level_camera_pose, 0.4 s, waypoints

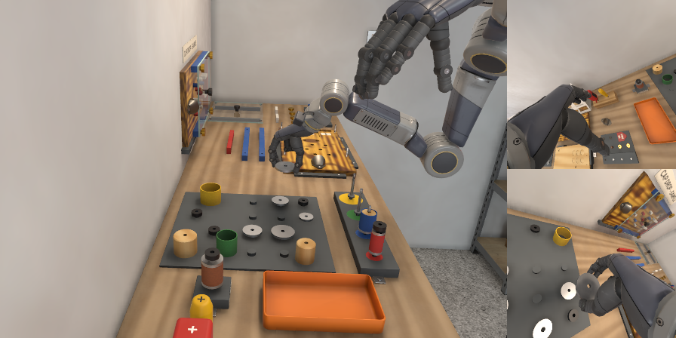R 104 455 1047, -1 100 0, -76 -1 65, 50, tips 15 13 124, 24 78 126, 7 79 125, -10 41 58, -22 41 53. L 193 113 526, 0 100 0, 97 0 24, 96, tips 15 12 123, 21 -106 124, 4 -106 125, -13 -107 122, -28 -104 102. Base. Camera 574, 1 41 91, 100 -4 0
R526614512499600500424499565050t500500500i500500500m500500500r500500500l500500500 L548528381500600500597500524096t500500500i500500500m500500500r500500500l500500500 B500500500

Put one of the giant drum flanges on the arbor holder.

R566614513500600500431500572035t500506500i500497500m500497499l501499501
